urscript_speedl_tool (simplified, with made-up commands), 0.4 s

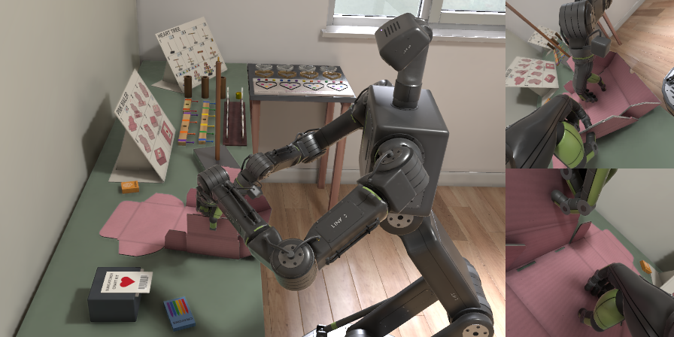R -50 958 1351, 0 100 -1, -99 0 -10, 31, tips 15 24 124, 22 71 125, 4 69 125, -12 70 122, -28 72 109. L -72 864 1214, -11 99 -5, 0 -5 -100, 0, tips 17 -35 107, 20 -49 105, 7 -47 62, -10 -43 56, -22 -41 51. Base. Camera 1755, 2 49 87, 100 -4 0

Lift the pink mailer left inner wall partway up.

right: speedl(in_tool([0.003, 0.001, 0.000, 0.00, 0.00, 0.00]), a=5)
right: rq_move(164)
right: set_thumb([0.002, 0.002, 0.000])
right: set_index([-0.002, 0.000, 0.000])
right: set_middle([0.000, 0.000, 0.000])
right: set_ring([0.000, 0.000, 0.000])
right: set_little([0.000, 0.000, 0.000])
left: speedl(in_tool([-0.011, 0.084, 0.029, 0.46, 0.00, -0.02]), a=5)
left: rq_move(251)
left: set_thumb([-0.010, 0.073, 0.050])
left: set_index([-0.009, -0.038, 0.022])
left: set_middle([0.000, -0.005, -0.001])
left: set_ring([0.000, 0.000, 0.000])
left: set_little([0.000, 0.000, 0.000])
set_base([0.000, 0.000, 0.000])
